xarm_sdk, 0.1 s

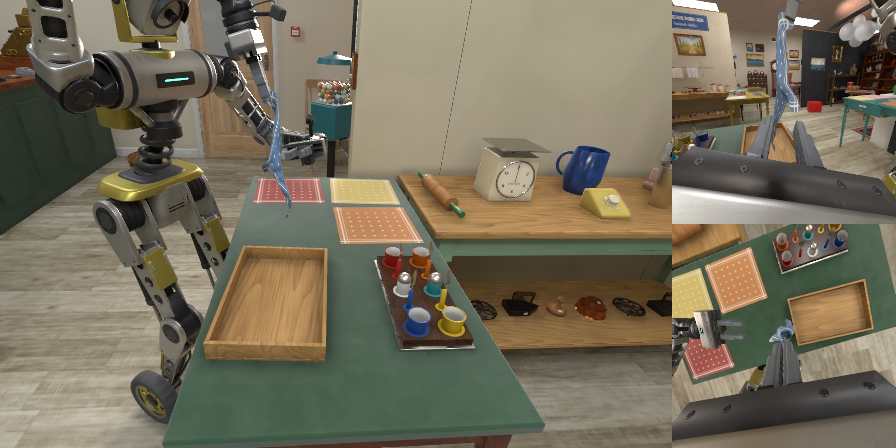R 392 -11 421, 28 13 -95, 45 -90 0, 2. L 379 129 240, 21 -97 10, -94 -23 -24, 28. Base. Camera 909 -700 543, -38 80 -46, 89 45 4
right.set_servo_cartesian([392.2, -11.5, 420.9, 179.7, -18.0, 26.5])
right.set_gripper_position(12)
left.set_servo_cartesian([378.7, 128.9, 240.1, -67.5, -74.8, 170.2])
left.set_gripper_position(214)
base.move(0.0, 0.0, 0.0)

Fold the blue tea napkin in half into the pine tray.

right.set_servo_cartesian([391.4, -11.8, 420.9, 179.7, -18.0, 19.5])
right.set_gripper_position(0)
left.set_servo_cartesian([382.0, 123.6, 238.0, -68.8, -73.4, 171.5])
